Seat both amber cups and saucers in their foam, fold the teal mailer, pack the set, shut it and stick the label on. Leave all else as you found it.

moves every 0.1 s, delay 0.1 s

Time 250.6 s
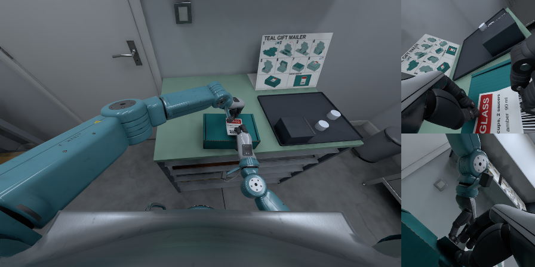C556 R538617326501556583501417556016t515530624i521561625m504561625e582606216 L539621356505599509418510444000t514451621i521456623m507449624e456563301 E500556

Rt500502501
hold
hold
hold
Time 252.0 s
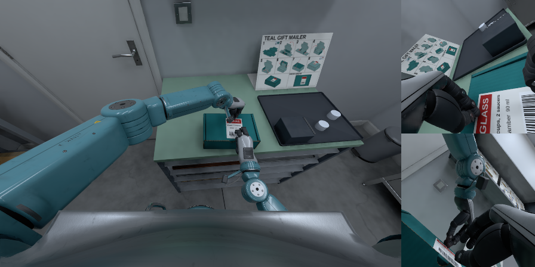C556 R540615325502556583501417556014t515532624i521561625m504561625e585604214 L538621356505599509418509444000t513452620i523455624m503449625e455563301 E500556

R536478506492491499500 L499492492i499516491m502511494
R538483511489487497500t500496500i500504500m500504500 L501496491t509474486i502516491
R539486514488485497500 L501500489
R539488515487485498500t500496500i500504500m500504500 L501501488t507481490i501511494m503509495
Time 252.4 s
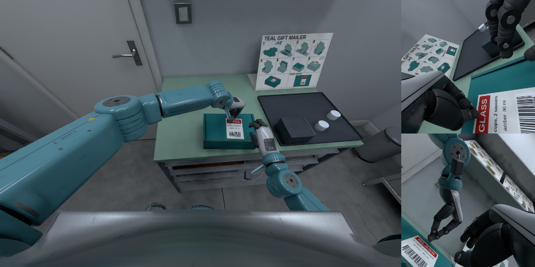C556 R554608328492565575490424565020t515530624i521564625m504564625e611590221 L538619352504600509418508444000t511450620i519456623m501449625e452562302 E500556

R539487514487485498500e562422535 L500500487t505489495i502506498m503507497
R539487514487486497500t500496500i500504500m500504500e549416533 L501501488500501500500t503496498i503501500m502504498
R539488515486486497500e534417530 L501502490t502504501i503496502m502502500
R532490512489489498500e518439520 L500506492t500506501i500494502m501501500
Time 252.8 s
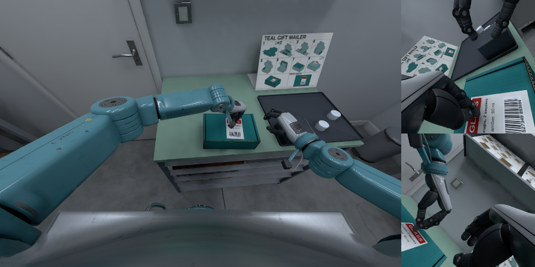C556 R570603333480579559472438574027t515526624i521568625m504568625e632556235 L538619347504600509417508444000t513450621i524456624m502448626e450563302 E500556

R517495506 L500512492t500504501i501495502
L500513494t500503500
R500500499500500499500 L500509496
L499504498
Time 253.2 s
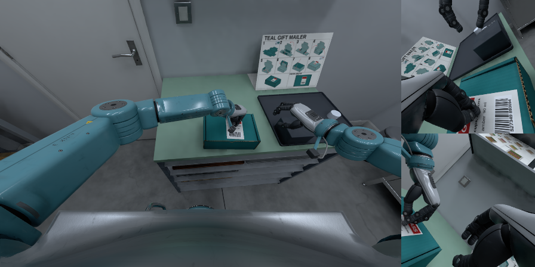C556 R576601335477583551466444576030t515524624i521569625m504569625e634549237 L539621345505599509417509444000t513452620i524453625m503449625e449564302 E500556

R501501501 L500495497t499503501m500500501
L500491491
L500492481
L499503479i501497501
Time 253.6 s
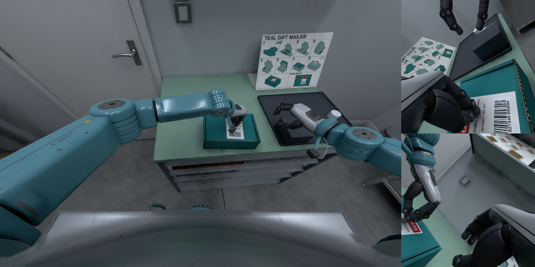C556 R577601335477583551466444576030t515524624i521569625m504569625e634549237 L538619342504600509417508444000t513453620i524452625m503448626e447564302 E500556

L499513488e498506497
L500514497e502504498
L501509500t499502500
L500503499
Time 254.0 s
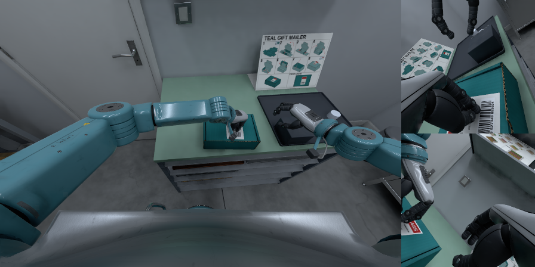C556 R577601335477583551466444576030t515524624i521569625m504569625e634549237 L539622338505599509417509444000t513454621i524451626m503450625e446566302 E500556

L499494498t499502500
L500491492
L500492482
L500502479i500501500
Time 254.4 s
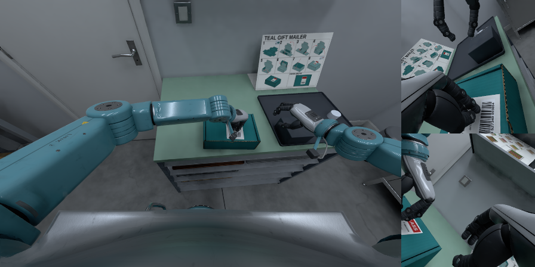C556 R577601335477583551466444576030t515524624i521569625m504569625e634549237 L538619335505600508417508444000t513455620i525450626m503449626e445565302 E500556

L499513488
L500515496
L500509500
Lt499500500
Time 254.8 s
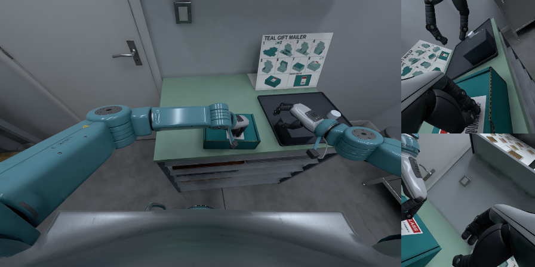C556 R577601335478583551466444576030t515524624i521569625m504569625e634549237 L538622331505599509417509444000t513455621i525451625m503450625e445568301 E500556

hold
Li499500500
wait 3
Lt499501500
R500500500
hold
Lm499498501
R500500500 Li500501500
hold
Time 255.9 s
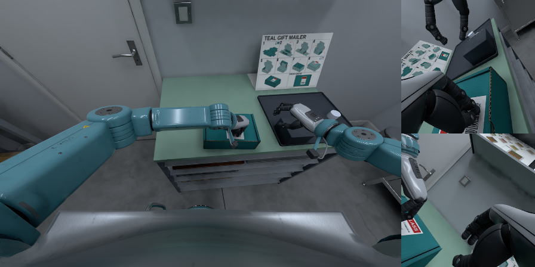C556 R577601335478583551466444576030t515524624i521569625m504569625e634549237 L539622331505599509417509444000t512456620i524451625m503450625e445568301 E500556

L499505499
L499494499
R501500500t500498500i500502500m500502500 L496481500e494488506
R502500500 L480476503500497499500t499503501i500499500m500498501e477487506
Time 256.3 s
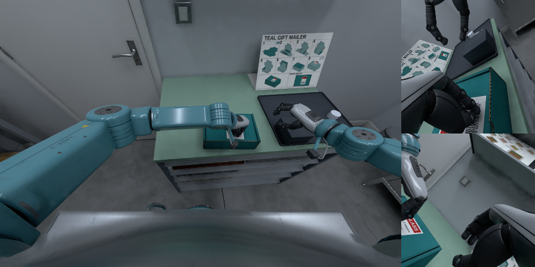C556 R577601335478583551466444576031t515524624i521570625m504570625e634548236 L538619331504600508417508444000t512456620i524451625m502448626e443566301 E500556

R503500500t500498500m500502500 L461480504501494497500t500507501i500496501m500496500e459493502
R504500500t500497500i500503500m500503500e501496500 L450484505501493497500t500515501i500489501m499489501e449497497
R505500500e501494500 L449485505501493497500t501508501i499492501m500494500e449496494
R506501500t500496500i500504500m500504500 L450485505501493497500t501509502i500489501m501491500e451495491
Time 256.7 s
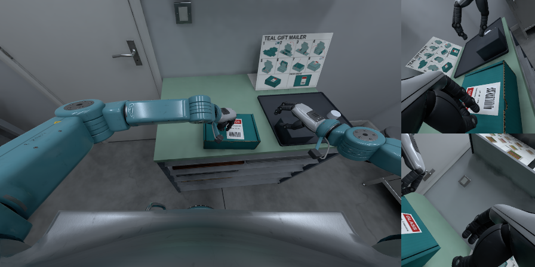C556 R578601335477583551466444576037t515521624i521573625m504573625e634547236 L519611333508599511424513437010t512467621i524444626m502440626e425564301 E500556

R505500500i500502500m500502500 L451485505501493497500t501503502i499494500m502497500e452494488
R504500500t501496500i500503500m500504500 L450485505501493497500t501508501i499491499m501492499e453493485
R505500500m500502500 L450485506501493497500t501502500i498497499m501498499e454491482
R505500499t500496500i500504500m500504500 L450485506501493497500t501506501i499493500m500494500e456489479
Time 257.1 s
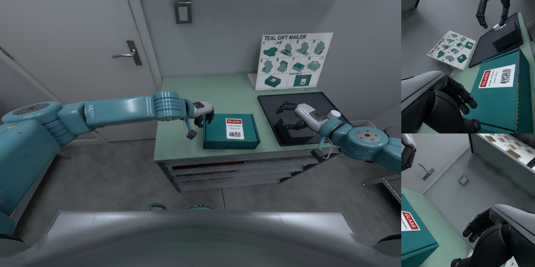C556 R580601335477583551466444576044t515517624i521576625m504577625e634547236 L498604335512598514431518430023t513473623i522435626m503434625e404561295 E500556

R505500499t500497500 L454486505501494497500t501509501i499490500m500490500e461489478
L471492503501496498500t501513501i500486500m500487500e476493486
L489498501t501510501i499490500e492497495
hold
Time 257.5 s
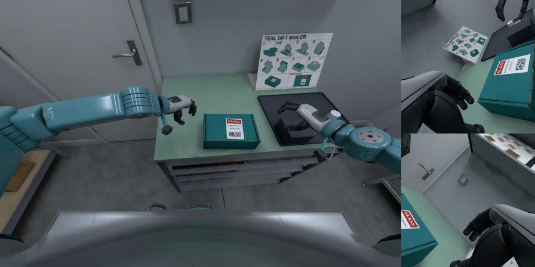C556 R582601335477583551466444576049t515515624i521579625m504579625e634547235 L486601336514598516436521426046t514484624i521423626m504422625e393558289 E500556

L501500500t501502500
R500500500
hold
hold
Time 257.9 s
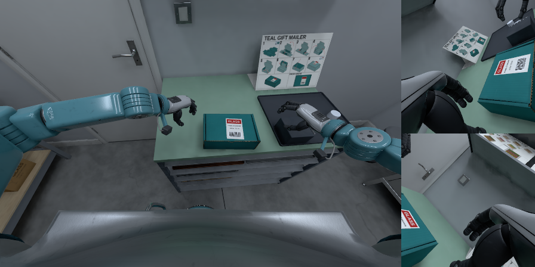C556 R582601335477583551466444576050t515515624i521579625m504579625e634547235 L486601336514598516436521426049t515486624i521421626m504421625e394558289 E500556

L501501500
hold
hold
hold
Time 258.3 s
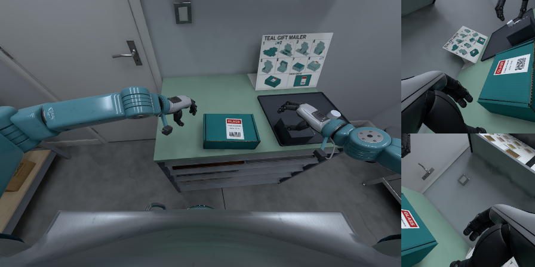C556 R582601335477583551466444576050t515515624i521579625m504579625e634547235 L486601336514598516436521426049t515486624i521421626m504421625e394558289 E500556

hold
hold
hold
hold
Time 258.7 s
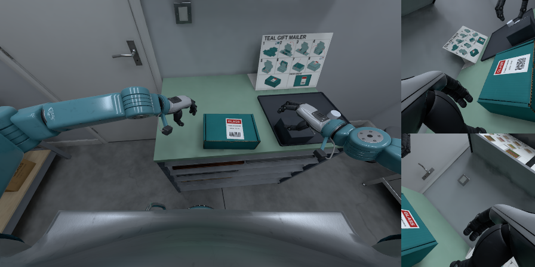C556 R582601335477583551466444576050t515515624i521579625m504579625e634547235 L486601336514598516436521426049t515486624i521421626m504421625e394558289 E500556

hold
hold
hold
hold
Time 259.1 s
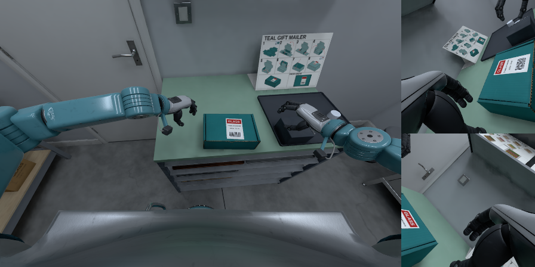C556 R582601335477583551466444576050t515515624i521579625m504579625e634547235 L486601336514598516436521426049t515486624i521421626m504421625e394558289 E500556

done
